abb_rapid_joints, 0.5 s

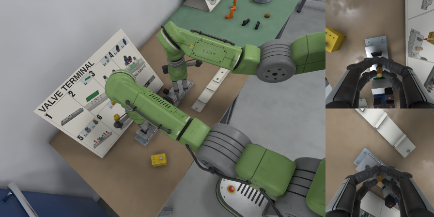R joints -23 17 33 60 124 142 14, 542 1 62, 0 0 -100, -69 72 0, 0, tips 18 -8 145, 18 6 145, -18 13 147, -18 -14 147. L joints 2 1 62 41 132 132 -60, 555 214 61, -1 0 -100, 99 -17 -1, 0, tips 18 6 146, 18 -7 146, -18 -14 147, -18 13 146. Torso joints 749. Base. Camera 228 330 699, 42 -28 -86, -77 -61 -18
T_ROB_R: MoveAbsJ [-23.2,16.7,33.1,60.5,124.5,142.1,14.1], vmax, fine, tool0;
T_ROB_R: g_MoveTo 0.0;
T_ROB_R: Set_thumb [18.4,-7.9,145.2];
T_ROB_R: Set_index [18.4,5.6,145.2];
T_ROB_R: Set_middle [-18.4,12.9,147.1];
T_ROB_R: Set_ring [-18.4,-13.7,146.6];
T_ROB_L: MoveAbsJ [1.8,1.0,62.4,40.9,131.6,131.9,-59.6], vmax, fine, tool0;
T_ROB_L: g_MoveTo 0.0;
T_ROB_L: Set_thumb [18.5,6.3,145.7];
T_ROB_L: Set_index [18.4,-7.1,145.9];
T_ROB_L: Set_middle [-18.4,-13.7,146.5];
T_ROB_L: Set_ring [-18.4,13.3,146.3];
Set_torso [748.6];
Set_base [0.0,0.0,0.0];

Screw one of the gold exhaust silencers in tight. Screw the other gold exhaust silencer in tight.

T_ROB_R: MoveAbsJ [-24.6,18.7,27.6,65.3,122.1,144.9,47.8], vmax, fine, tool0;
T_ROB_R: Set_thumb [18.4,-3.2,142.2];
T_ROB_R: Set_index [18.4,-2.0,141.3];
T_ROB_R: Set_middle [-18.4,-0.5,141.3];
T_ROB_R: Set_ring [-18.4,-1.5,141.5];
T_ROB_L: MoveAbsJ [1.3,2.6,64.8,34.7,134.2,128.0,-91.1], vmax, fine, tool0;
T_ROB_L: Set_thumb [18.5,4.2,144.8];
T_ROB_L: Set_index [18.4,-3.9,144.5];
T_ROB_L: Set_middle [-18.4,-8.9,144.5];
T_ROB_L: Set_ring [-18.4,8.6,144.7];
Set_base [0.1,0.1,0.0];
